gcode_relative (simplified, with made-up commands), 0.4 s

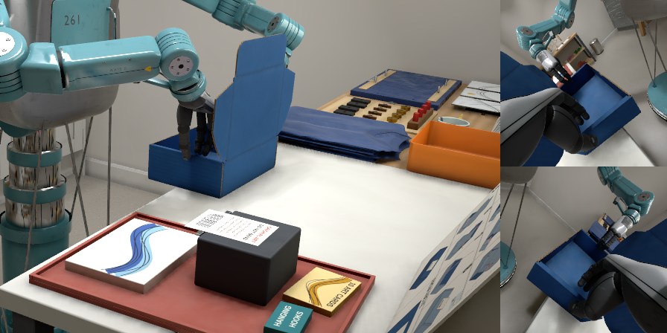R 487 -116 883, 0 -1 -100, 7 100 -1, 30, tips 16 24 124, 21 69 125, 4 70 126. L 498 118 885, 0 0 -100, 1 100 0, 31, tips 15 -24 125, 21 -70 125, 4 -70 125. Base. Camera 1071 -1217 1281, -37 87 -32, 90 42 9

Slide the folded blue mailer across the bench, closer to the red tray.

T1 G91 G1 X0.6 Y0.4 Z-30.7 A0.0 B0.0 C0.0 S30.1
T2 G91 G1 X0.3 Y0.0 Z-30.4 A0.0 B0.0 C0.0 S30.9
